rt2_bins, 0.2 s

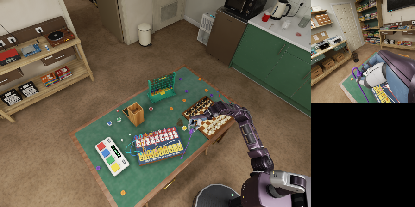R 519 -164 562, 10 81 -57, 99 -12 0, 1, tips 12 29 105, 13 49 106, 6 37 55, -8 36 49, -18 35 45. Base. Camera 556 347 1472, 20 -55 -81, -94 -33 0

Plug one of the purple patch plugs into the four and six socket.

0 128 128 128 128 128 128 255 128 128 128 128 128 128 128 128 128 128 128 128 128 128 128 128 128 128
